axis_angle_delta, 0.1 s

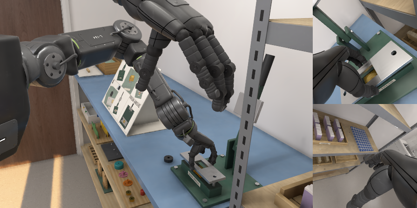R 469 74 432, 0 0 -100, 100 0 0, 81, tips 13 -10 103, 18 89 104, 3 90 105, -11 90 102, -24 88 86. L 386 479 69, -1 0 -100, -63 -78 1, 48, tips 13 -8 105, 20 -68 106, 5 -68 106, -9 -35 47, -18 -36 43. Base. Camera 582 -207 532, -42 83 -36, 89 46 1

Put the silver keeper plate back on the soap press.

right position: 0.0 0.0 0.0; rotation: -0.32 -0.95 0.03 0.1
left position: 0.0 -0.1 -0.3; rotation: 0.43 0.90 0.03 1.1; gripper: 3.3; thumb: 0.1 -3.4 -0.8; index: -0.1 1.8 -0.3; middle: 0.0 1.7 -0.5; ring: 0.0 0.0 0.0; little: 0.1 0.1 0.1
base: 0.0 0.0 0.0
